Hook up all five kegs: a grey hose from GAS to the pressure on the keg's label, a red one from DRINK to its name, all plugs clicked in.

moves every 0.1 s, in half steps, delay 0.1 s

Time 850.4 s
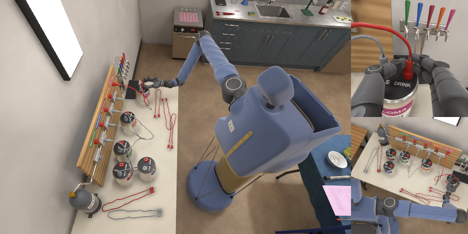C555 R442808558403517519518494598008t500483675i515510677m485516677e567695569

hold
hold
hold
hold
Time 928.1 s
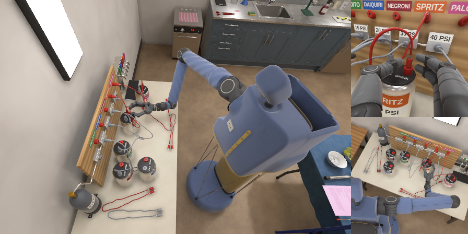C555 R427807475403494477478492597030t500472677i515524678m485524678e535724553

Rt500502499
R503496500
hold
Rt500501500
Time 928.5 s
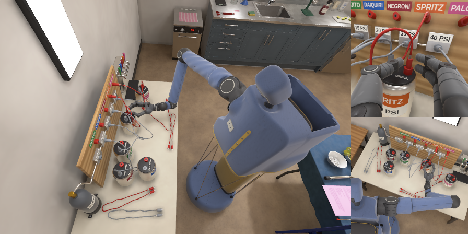C555 R427807475403494477478492597028t500474676i515524678m485524678e535724553

hold
hold
hold
R525492503t500499500
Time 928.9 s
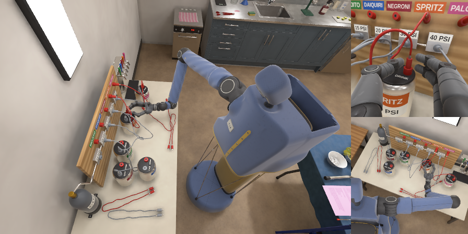C555 R427807475403494477478492597027t500475676i515524678m485524678e535724553

R549488508
R568484512
R575484514
R569486514
